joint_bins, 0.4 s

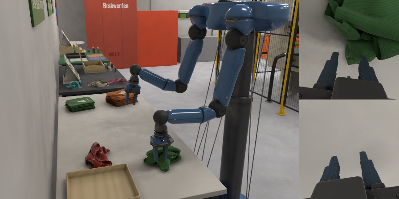R joints 11 10 108 2 -108 -98, 509 -290 198, 17 1 -99, 98 -4 17, 40. L joints 2 7 89 0 -95 -89, 479 230 66, 0 0 -100, -100 -4 0, 40. Torso joints 788. Base. Camera 908 1433 800, -28 -91 -31, -96 30 0

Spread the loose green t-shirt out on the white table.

128 128 128 128 128 128 109 128 128 125 128 131 128 109 128 128 128 128
